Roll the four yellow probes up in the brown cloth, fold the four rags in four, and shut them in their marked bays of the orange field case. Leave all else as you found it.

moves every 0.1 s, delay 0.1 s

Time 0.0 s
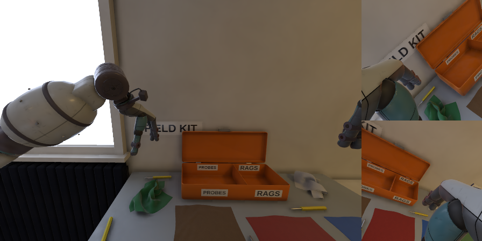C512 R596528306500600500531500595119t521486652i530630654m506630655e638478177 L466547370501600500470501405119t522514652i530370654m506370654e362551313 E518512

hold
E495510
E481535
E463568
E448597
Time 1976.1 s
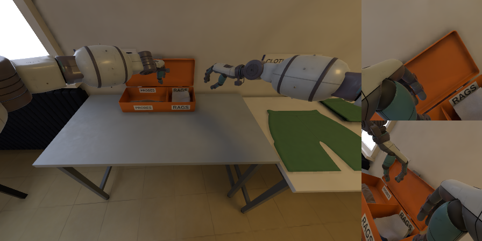C545 R541595421468588535440452565030t521533654i530583655m506583655e641542295 L469599445503593536491536407029t521467653i530417654m506417654e385539318 E500545

R504499495500498501500 L497498498
R503499495 L498498498501499500500
R504499495501499500500 L498498498
R503498495501499500500 L498498498
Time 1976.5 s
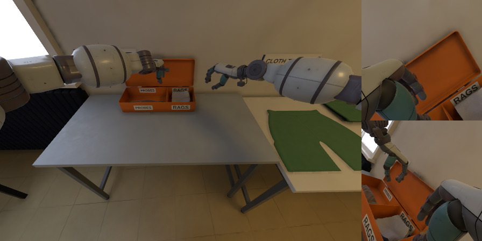C545 R543594420466587535440451563030t521533654i530583655m506583655e643544293 L467598445503593536493536407029t521467653i530417654m506417654e384538318 E500545

R504499495501498501500 L497498499500499500500
R504499495 L498498499
R504499496 L498499498500499500500
R503498497500499500500
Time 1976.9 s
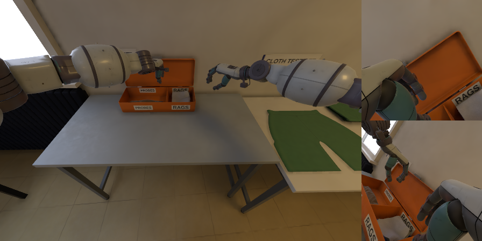C545 R544594418465587535439450561030t521533654i530583655m506583655e644547291 L467597444503593537493537407029t521467653i530417654m506417654e383538317 E500545

hold
L500500500
hold
hold
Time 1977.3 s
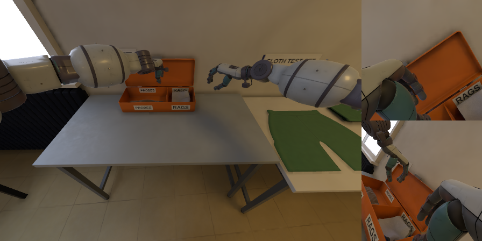C545 R545593417464587535438450561030t521533654i530583655m506583655e645547290 L466597444502593537494537407029t521467653i530417654m506417654e383538317 E500545

L500498501
L499496502501500500500
L499495503
L498496503
L499495503
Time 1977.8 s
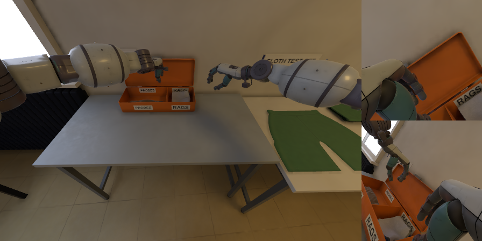C545 R545593417464587535438450561030t521533654i530583655m506583655e645547290 L466596444502593538494538408029t521467653i530417654m506417654e383538317 E500545

L498495503500499500500
L499495503
L498495503
L499495503501500500500
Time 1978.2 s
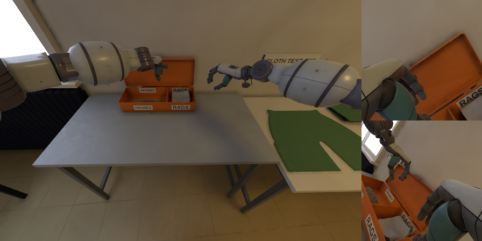C545 R545593417464587535438450561030t521533654i530583655m506583655e645547290 L465594446502593538495538407029t521467653i530417654m506417654e383537317 E500545

L498495503
L499495503
L499495503
L499495503e501493500
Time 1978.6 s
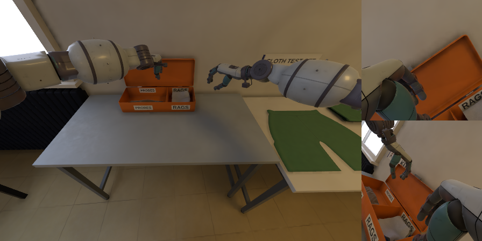C545 R545593417464587535438450561030t521533654i530583655m506583655e645547290 L465591447502592538495538408029t521467653i530417654m506417654e383536317 E500545

L498495503501499500500
R500500500 L498494503
L498496503
L498495503
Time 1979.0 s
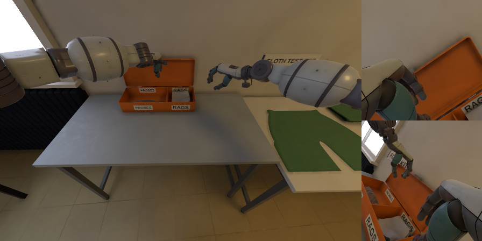C545 R545593417464587535438450561030t521533654i530583655m506583655e645547290 L464590448502592539495539408029t521467653i530417654m506417654e384535318 E500545

L498495503
L498495503
L498495503501499500500
L499495503
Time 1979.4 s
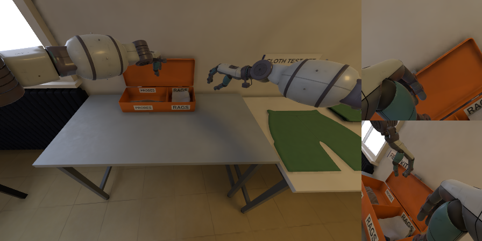C545 R545593417464587535438450561030t521533654i530583655m506583655e645547290 L463588449502592539496539408029t521467653i530417654m506417654e384534318 E500545

L499495503
L499495504
L498495504
L498496504
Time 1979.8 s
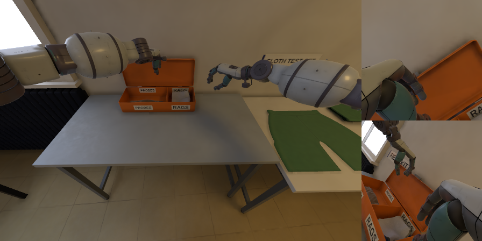C545 R545593417464587535438450561030t521533654i530583655m506583655e645547290 L463585451502592540496540408029t521467653i530417654m506417654e385534318 E500545

L498495504
L499496503501499500500
L499495503
L499496503
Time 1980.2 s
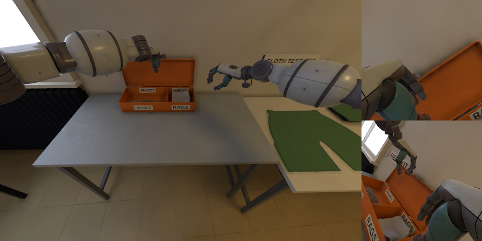C545 R545593417464587535438450561030t521533654i530583655m506583655e645547290 L462583452501592540497540409029t521467653i530417654m506417654e385533318 E500545

L499495504
L499496504
L499495504i500501500
L499496504
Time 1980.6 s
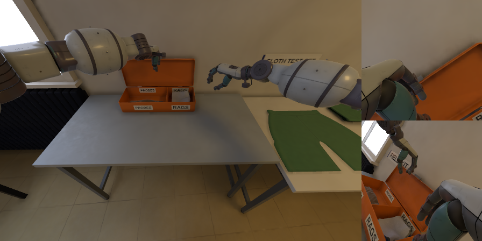C545 R545593417464587535438450561030t521533654i530583655m506583655e645547290 L461582454501591541497541409029t521467653i530417654m506417654e386532319 E500545

L499496505
L499496505501499500500
L499496505
L498497504e503495502
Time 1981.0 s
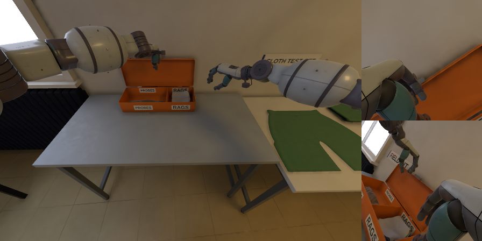C545 R545593417464587535438450561030t521533654i530583655m506583655e645547290 L461580456501591541498541409029t521467653i530418654m506417654e387532319 E500545

L498497504
L498495505
L499495505
L499496505
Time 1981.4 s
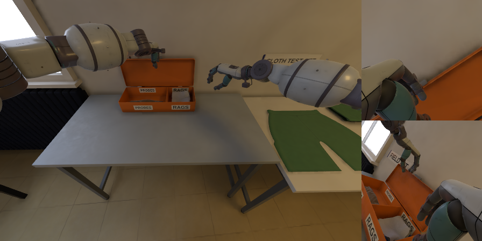C545 R545593417464587535438450561030t521533654i530583655m506583655e645547290 L461578457501591541498541409029t521467653i530418654m506417654e388530320 E500545

L499497504t501499500
L499497505500499500500t501495499i500502500m500502500
L499497505t500499500i500499500m500501500
L499497505t500495499i500503499m500502499
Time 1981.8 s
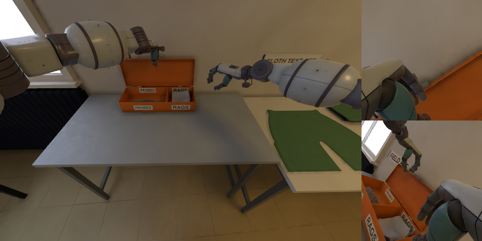C545 R545593417464587535438450561030t521533654i530583655m506583655e645547290 L460577459501591541498541409027t521465653i530418654m506418654e389530320 E500545

L499497505t500502500i500500501m500499500
L499497505501500500500t500502501i500500501m500499501
L499497505t500503501m500499501
L498497505
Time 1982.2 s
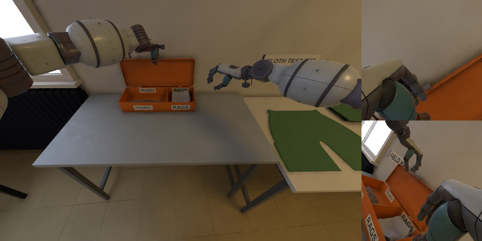C545 R545593417464587535438450561030t521533654i530583655m506583655e645547290 L460575461500591542499542409026t521465653i530418655m506418654e391530321 E500545

L499496505500499500500
L499497505
L499497505m500501500
L499497505
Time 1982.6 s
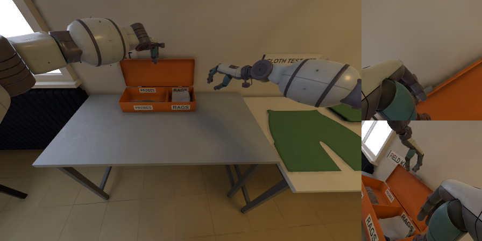C545 R545593417464587535438450561030t521533654i530583655m506583655e645547290 L459574463500591542499542409027t521466653i530418655m506418655e392529322 E500545

L499496505
L499497505
L499497505
L499497505501499500500
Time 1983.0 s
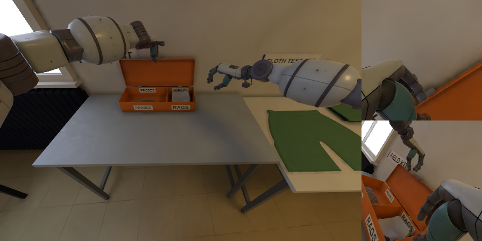C545 R545593417464587535438450561030t521533654i530583655m506583655e645547290 L459573465500591542499542409027t521466653i530418655m506418655e394529322 E500545

L499497505
L499497505
L499497505
L499497505
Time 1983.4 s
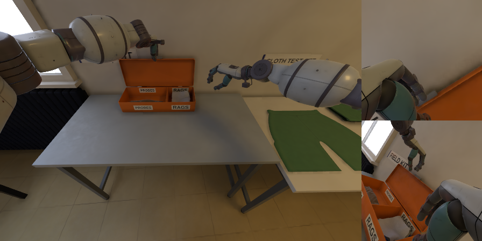C545 R545593417464587535438450561030t521533654i530583655m506583655e645547290 L458572468500590543500543410027t521466653i530418655m506418655e395529323 E500545

L499497505
L499498504e504497502
Le502496500
hold
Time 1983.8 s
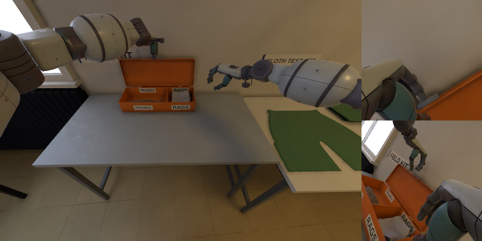C545 R545593417464587535438450561030t521533654i530583655m506583655e645547290 L458570470500591543500543409027t521466653i530418655m506418655e397528324 E500545

hold
Lt500499500
L501501501501500500500
L501500503503500500500
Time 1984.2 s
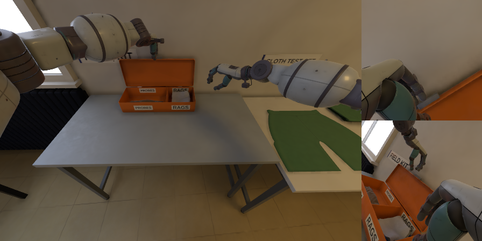C545 R545594417464587535438450561030t521533654i530583655m506583655e645548290 L458571470500590543500543410027t521466653i530418655m506418655e397528324 E500545

L501501505504500500500
L501501506504499500500
L501502505504499500500
L501502505504500500500i500501500m500501500
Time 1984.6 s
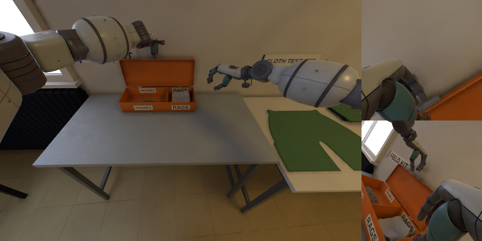C545 R545594417464587535438450561030t521533654i530583655m506583655e645547290 L458571472499588547501547412026t521465653i530418655m506418655e398531325 E500545

L500502505505500500500
L500502505505500500500
L501504505504500500500
L501504505504500500500
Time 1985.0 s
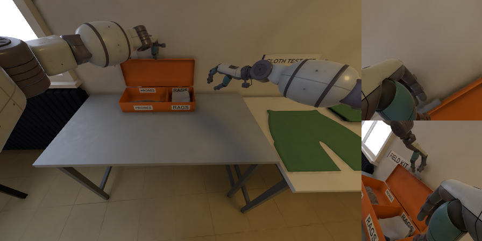C545 R545594417464587535438450561030t521533654i530583655m506583655e645547290 L458572474499585552501552415025t521465653i530419655m506419655e398533325 E500545

L501503505504500500500
L501503504504500500500
L501503504503500500500
L500505504503500500500
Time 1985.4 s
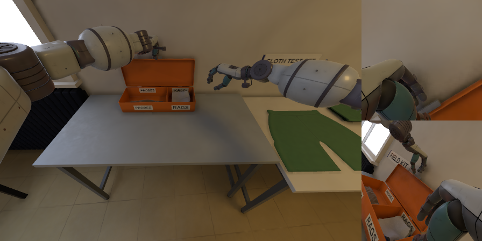C545 R545594417464587535438450561030t521533654i530583655m506583655e645547290 L459573476499583556501556417025t521465653i530419655m506419655e398536325 E500545

L499505505503500500500
L499505504503500500500
L500504504503500500500e502504501
L501504503503500500500e502504502
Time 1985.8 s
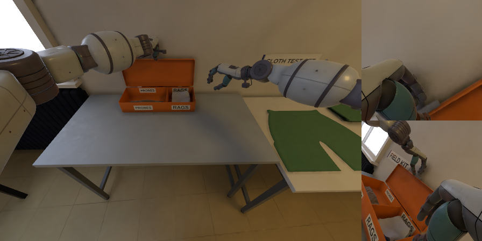C545 R545594417464587535438450561030t521533654i530583655m506583655e645547290 L459575478499580559501559420025t521465653i530419655m506419655e399539325 E500545

L501503502
hold
hold
hold
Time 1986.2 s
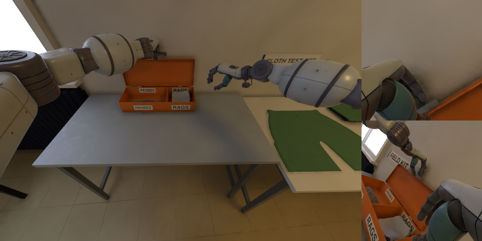C545 R545593417464587535438450561030t521533654i530583655m506583655e645547290 L459575479499579561501561421025t521465653i530419655m506419655e399539326 E500545

hold
L500502501
L500503501
L500505501
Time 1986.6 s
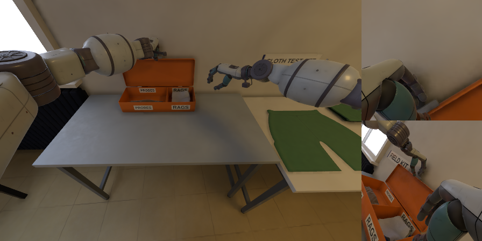C545 R545593417464587535438450561030t521533654i530583655m506583655e645547290 L459576479499579561501561421025t521465653i530419655m506419655e399540326 E500545

L500504501
L499504501
L499503501
L500503501
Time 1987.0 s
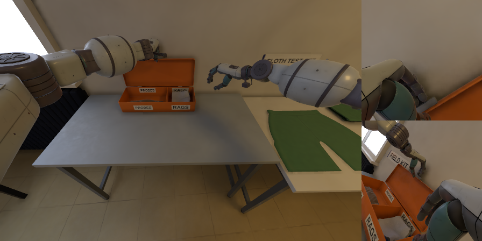C545 R545593417464587535438450561030t521533654i530583655m506583655e645547290 L459577479499579561501561421025t521465653i530419655m506419655e400541326 E500545

hold
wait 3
L499502500
hold
L500503500m500500499
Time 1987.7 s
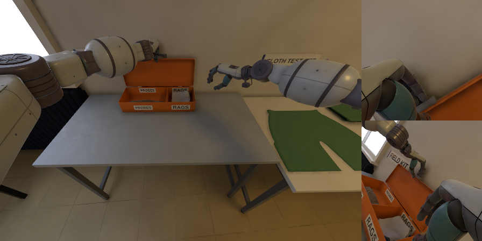C545 R545593417464586535438450561030t521533654i530583655m506583655e645547290 L459578479499579562501562421025t521465653i530419655m506419655e400541326 E500545

L500504501
hold
L500503501500500500500
hold
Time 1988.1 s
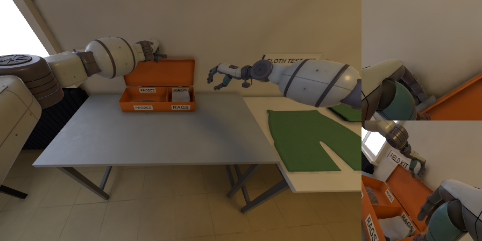C545 R545593417464586535438450561030t521533654i530583655m506583655e645547290 L459578479499579562501562421026t521465653i530419655m506418654e400542326 E500545

Li500500499m500502500
hold
L499503500
Lm500502500
Lm500503500
L500503501i500500501
hold
L500504500
L500504498m499504500
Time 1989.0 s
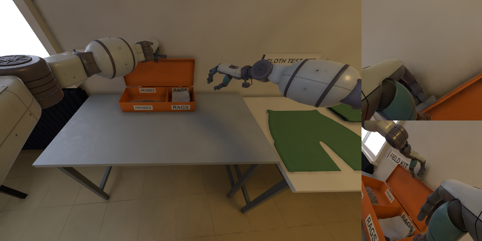C545 R545593417464586535438450561030t521533654i530583655m506583655e645547290 L459578479499578562500562422026t521465653i530419655m506418655e400542326 E500545

L499504496
L499504495m500505499
L499504495m500506498
L499504495m501507497
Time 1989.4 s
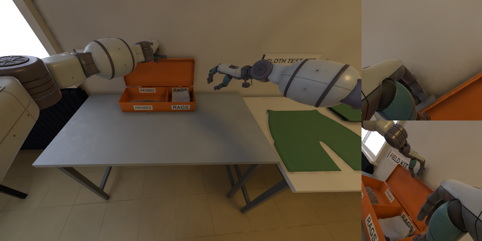C545 R545593417464586535438450561030t521533654i530583655m506583655e645547290 L459578478499578562500562422027t521465653i530419655m505416656e398542325 E500545

L499504496
L499504496m501507497
L500505495
L500505495m500507498
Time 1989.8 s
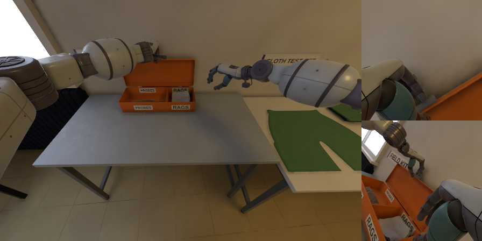C545 R545593417464586535438450561030t521533654i530583655m506583655e645547290 L459578476499578562500562422026t521465653i530419655m506418655e396542325 E500545

L500505495
L500505496
L500505497
L499505498
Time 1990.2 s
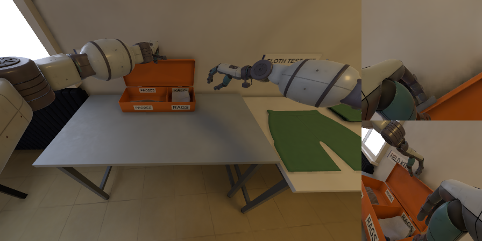C545 R545593417464586535438450560030t521533654i530583655m506583655e645547290 L459578474499578562500562422025t521465653i530419655m506419654e394542324 E500545

hold
hold
hold
L500505499
L500505495
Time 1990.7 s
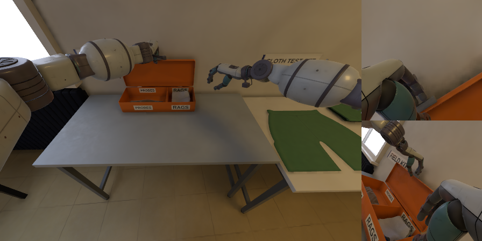C545 R545593417464586535438450561030t521533654i530583655m506583655e645547290 L459578473499578562500562422025t521465653i530419655m506420654e394542323 E500545

L500506491500500499500
L500506489
L500507489500500499500
L499507489500500499500
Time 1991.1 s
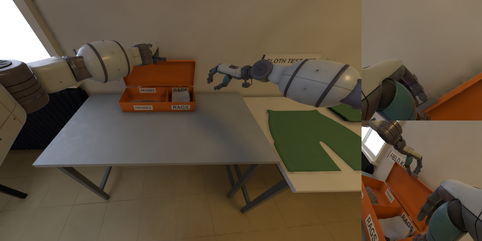C545 R545593417464586535438450560030t521533654i530583655m506583655e645547290 L459578469499577563501563423025t521465653i530419655m506420654e391543322 E500545

L500507490m501504499
L500507490500500500500
L500507490501500500500
L500508489m500503500
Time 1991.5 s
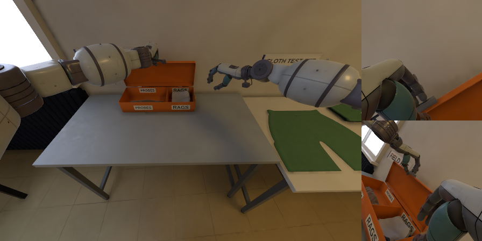C545 R545593417464586535438450560030t521533654i530583655m506583655e645547290 L459578465499576565501565424025t521465653i530419655m506421654e387545320 E500545

L500507489501500499500
L500507490
L500507493500500500500
L500506497m500502500
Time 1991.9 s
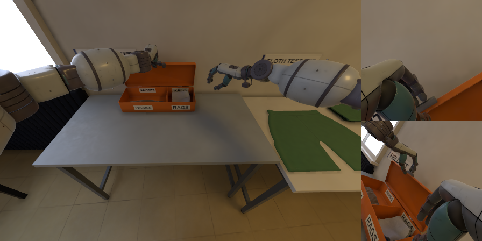C545 R545593417464586535438450560030t521533654i530583655m506583655e645547290 L459579460500575567501567425024t521465653i530419655m506421654e383548317 E500545

hold
Lm499501500
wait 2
L499504502500500499500m500500501
L499504504
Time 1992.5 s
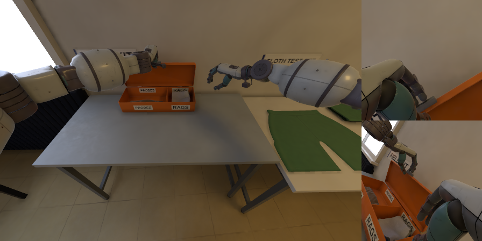C545 R545593417464586535438450560030t521533654i530583655m506583655e645547290 L459579460500574567501567426024t521465653i530419655m505421654e382548317 E500545

L499505505
L499507504
L499509503
L499510502m500501500
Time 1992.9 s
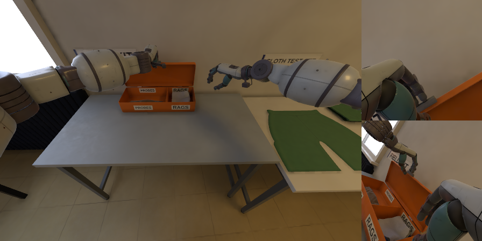C545 R545593417464586535438450560030t521533654i530583655m506583655e645547290 L459579461500574567501567426025t521465653i530419655m506419655e383549317 E500545

L499512502m500501500
hold
L499502503500500500500
L499501504499500500500m500505499
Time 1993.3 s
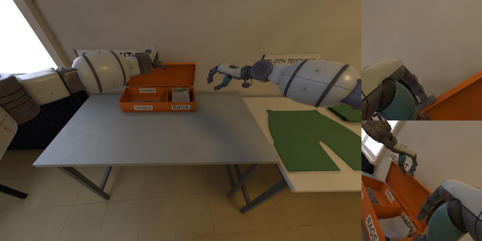C545 R545593417464586535438450560030t521533654i530583655m506583655e645547291 L459580460499573568501568427027t521465653i530419655m506416655e383550318 E500545

Lm501505499
hold
Lm500503500
hold
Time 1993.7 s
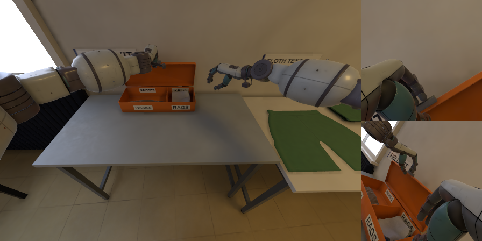C545 R545593417464586535438450560030t521533654i530583655m506583655e645547290 L459579461499574568501568426025t521465653i530419655m506419655e383549317 E500545

hold
L500502501498501499500
hold
L500500500m500502499
L500500499499500500500
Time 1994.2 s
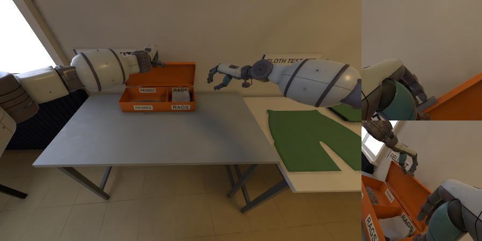C545 R545593417464586535438450560030t521533654i530583655m506583655e645547290 L459579461500574567501567426025t521465653i530419655m506420655e383548317 E500545

L500499500
L501498502499500500500m500499500
L501499503m500498501
L500500504
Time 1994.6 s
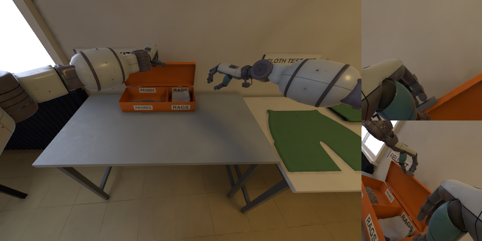C545 R545593417464587535438450561030t521533654i530583655m506583655e645547290 L459579460500575566501566425024t521465653i530419655m506422654e383548317 E500545

L500501504
L500501504
L500502503
L499502503
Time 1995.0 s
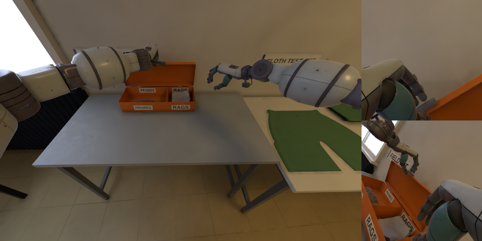C545 R545593417464587535438450561030t521533654i530583655m506583655e645547290 L459579462500575566501566425025t521465653i530419655m506420655e384548318 E500545

L500503502
L500503501
L500504500
L500504500
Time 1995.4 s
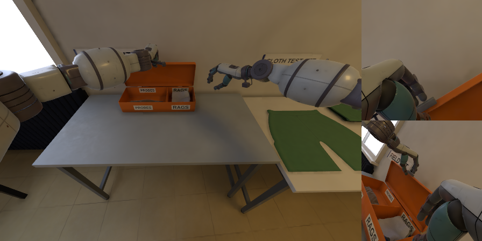C545 R545593417464587535438450561030t521533654i530583655m506583655e645547290 L459579463500575566501566425025t521465653i530419655m506420655e385549318 E500545

L500506500
L500505501
L500503501
L500500500
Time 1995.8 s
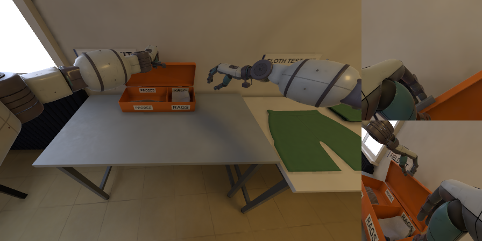C545 R545593417464587535438450561030t521533654i530583655m506583655e645547290 L459581463500575566501566425025t521465653i530419655m506419655e385550318 E500545

hold
hold
hold
L500501499
